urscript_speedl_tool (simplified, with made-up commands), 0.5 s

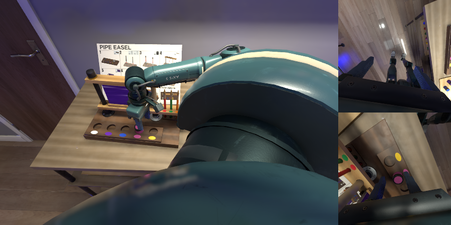R -102 481 380, 0 100 1, -36 1 -93, 50. L -388 255 -33, 0 100 0, 56 0 83, 110. Base. Head -56 48. Camera 592, 0 74 67, 100 0 0

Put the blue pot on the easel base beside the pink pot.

right: speedl(in_tool([0.255, -0.044, -0.013, 0.01, 0.01, 0.29]), a=5)
right: rq_move(138)
left: speedl(in_tool([0.000, 0.000, 0.000, 0.00, 0.00, 0.00]), a=5)
left: rq_move(0)
set_base([0.000, 0.000, 0.000])
set_head([0.00, 0.00])
